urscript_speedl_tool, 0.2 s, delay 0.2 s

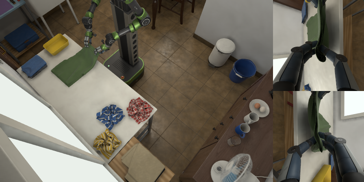R -537 1475 1186, -19 45 -87, -26 -88 -40, 1, tips 0 -12 145, 12 6 146, -12 5 147. L -440 1475 1096, -85 46 -25, 39 88 28, 0, tips 0 10 146, 12 -7 147, -12 -7 148. Base. Camera 1827, -3 91 42, 100 3 0

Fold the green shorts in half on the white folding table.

speedl(in_tool([-0.018, 0.109, 0.013, 0.17, -0.01, 0.03]), a=5) # right
rq_move(255) # right
set_thumb([0.000, 0.000, 0.000]) # right
set_index([0.000, 0.000, 0.000]) # right
set_middle([0.000, 0.000, 0.000]) # right
speedl(in_tool([-0.020, -0.110, 0.012, -0.15, -0.01, -0.03]), a=5) # left
rq_move(255) # left
set_thumb([0.000, 0.000, 0.000]) # left
set_index([0.000, 0.000, 0.000]) # left
set_middle([0.000, 0.000, 0.000]) # left
set_base([0.000, 0.000, 0.00])
